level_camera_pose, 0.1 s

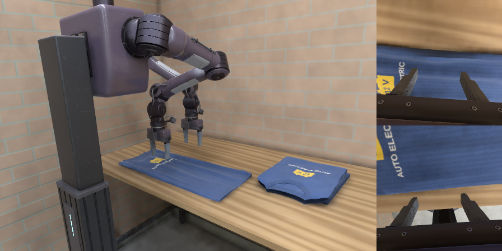R -146 399 1107, 0 100 0, 76 -1 -65, 79. L 4 400 1281, 0 100 0, 76 0 -65, 79. Base. Camera 522, -1 24 97, 100 5 0
R464600527500600500576499435079 L501600570500600500576500435079 B500500500

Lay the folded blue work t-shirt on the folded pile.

R464600527500600500575500434079
